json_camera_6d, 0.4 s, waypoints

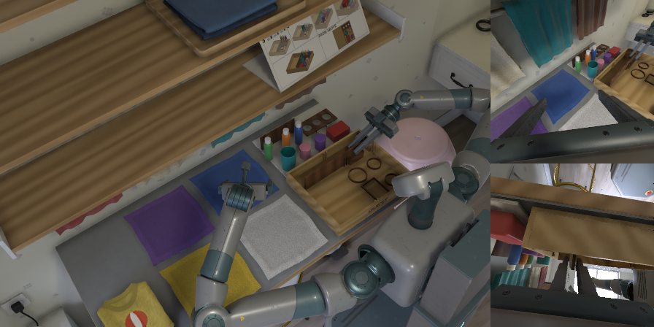R 409 -56 1955, -72 69 3, 57 61 -55, 20. L 11 65 1697, 10 -13 99, 99 -1 -10, 128. Base. Camera 1588, -8 -62 -78
{"right": {"position": [0.409, -0.056, 1.955], "rotation": [0.399, 0.384, 0.832, 0.567, 0.610, -0.554], "gripper": 0.020}, "left": {"position": [0.011, 0.065, 1.697], "rotation": [-0.020, -0.992, -0.124, 0.995, -0.007, -0.101], "gripper": 0.128}, "base": [0.000, 0.000, 0.000]}

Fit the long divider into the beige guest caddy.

{"right": {"position": [0.387, -0.049, 1.942], "rotation": [0.688, 0.031, 0.725, 0.560, 0.613, -0.557], "gripper": 0.020}, "left": {"position": [0.011, 0.065, 1.697], "rotation": [-0.020, -0.992, -0.125, 0.995, -0.007, -0.102], "gripper": 0.128}, "base": [0.000, 0.000, 0.000]}
